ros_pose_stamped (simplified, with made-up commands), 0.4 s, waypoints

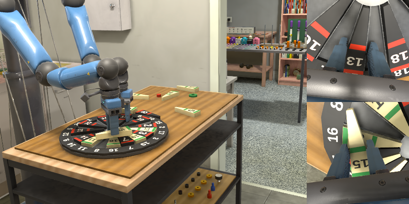R 640 -258 88, 0 0 -100, -81 59 0, 32. L 528 -48 49, 0 0 -100, -95 -31 0, 39. Base. Camera 1438 -1265 569, -50 81 -29, 86 51 -5
right_pose: {position: {x: 0.6401, y: -0.2579, z: 0.0877}, orientation: {x: -0.451, y: 0.893, z: -0.001, w: 0.000}}
right_gripper: {position: 0.0324}
left_pose: {position: {x: 0.5277, y: -0.0484, z: 0.0488}, orientation: {x: 0.810, y: -0.587, z: 0.000, w: 0.001}}
left_gripper: {position: 0.0392}
base: {forward: 0.0000, left: 0.0000, turn_left: 0.000}

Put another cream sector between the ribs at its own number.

right_pose: {position: {x: 0.6360, y: -0.2193, z: 0.0869}, orientation: {x: -0.451, y: 0.892, z: -0.001, w: 0.000}}
right_gripper: {position: 0.0273}
left_pose: {position: {x: 0.5279, y: -0.0123, z: 0.0711}, orientation: {x: 0.836, y: -0.549, z: 0.001, w: 0.001}}
left_gripper: {position: 0.0422}
base: {forward: 0.0000, left: -0.0003, turn_left: 0.000}
